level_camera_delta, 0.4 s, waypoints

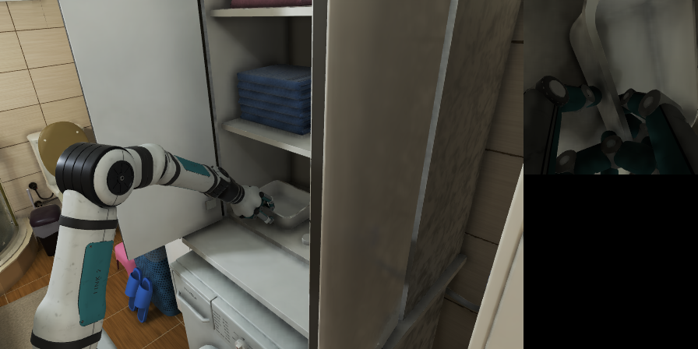R -19 620 988, 53 71 47, 79 -22 -56, 32, tips 0 -28 146, 15 -5 146, 9 13 146, -18 23 147, 20 7 93. Camera 660, -2 44 90, 100 5 0

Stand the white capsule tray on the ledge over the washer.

R495484494499500501482t500504498i495501497m497496497r505500499l500500500
